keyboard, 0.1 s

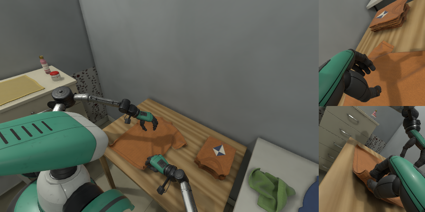R -35 779 437, -41 86 30, -58 -50 64, 0, tips 17 50 120, 21 60 126, 4 54 124, -13 51 122, -28 53 109. L -41 701 644, 17 99 0, -98 17 -7, 37, tips 15 -21 124, 21 -73 125, 4 -73 125, -12 -73 122, -28 -75 109. Base. Camera 812, 2 63 78, 100 -3 0

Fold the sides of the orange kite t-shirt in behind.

L> d13 f1 s2 x1
